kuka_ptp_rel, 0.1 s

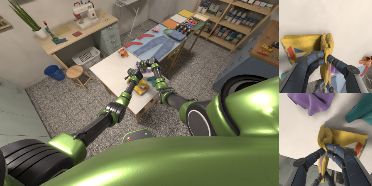R joints 6 30 58 51 -55 120, 736 -188 999, 17 25 -95, -76 -58 -29, 0, tips 0 -8 145, 12 8 145, -12 7 147. L joints -36 32 54 -53 -58 -101, 679 -83 998, 30 1 -95, 88 39 28, 1, tips 0 11 144, 12 -8 146, -12 -6 147. Torso joints 806. Base. Head -14 63. Camera 97 -17 1791, 44 -11 -89, -25 -97 0

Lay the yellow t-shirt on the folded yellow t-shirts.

R: PTP_REL {A1 0.43, A2 -0.87, A3 0.57, A4 0.56, A5 -0.07, A6 -0.76}
L: PTP_REL {A1 -0.61, A2 -0.46, A3 -0.12, A4 -0.89, A5 -0.11, A6 1.15}
L: GRIP(0.0)
